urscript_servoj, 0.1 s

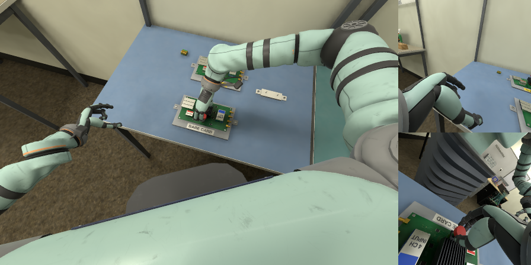R joints 69 48 -87 94 135 -68 -69, 370 -109 63, 0 -1 -100, -65 76 -1, 16, tips 13 25 104, 20 54 105, 5 54 105. L joints 6 63 -34 130 23 -42 119, 400 183 131, 23 -73 -65, -95 -31 0, 42, tips 13 -2 104, 13 -77 105, 5 -36 62. Torso joints 305. Base. Head -14 63. Camera 85 -14 609, 37 -11 -92, -24 -97 2
servoj([1.1993, 0.8453, -1.5209, 1.6452, 2.3593, -1.1943, -1.1971]) # right
rq_move(203) # right
set_thumb([0.013, 0.025, 0.104]) # right
set_index([0.020, 0.054, 0.105]) # right
set_middle([0.005, 0.054, 0.105]) # right
servoj([0.1120, 1.0953, -0.5916, 2.2702, 0.4065, -0.7342, 2.0735]) # left
rq_move(122) # left
set_thumb([0.013, -0.002, 0.104]) # left
set_index([0.013, -0.077, 0.105]) # left
set_middle([0.005, -0.036, 0.062]) # left
set_torso([0.305])
set_base([0.000, 0.000, 0.0000])
set_head([-0.2409, 1.1077])

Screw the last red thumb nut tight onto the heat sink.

servoj([1.1844, 0.9654, -1.5690, 1.8101, 2.1188, -0.8076, -0.8698]) # right
rq_move(249) # right
set_thumb([0.016, 0.042, 0.098]) # right
set_index([0.018, 0.044, 0.102]) # right
set_middle([0.005, 0.045, 0.102]) # right
servoj([0.1145, 1.0962, -0.5916, 2.2701, 0.4094, -0.7358, 2.0742]) # left
set_thumb([0.013, -0.001, 0.104]) # left
set_base([0.000, 0.000, 0.0002])
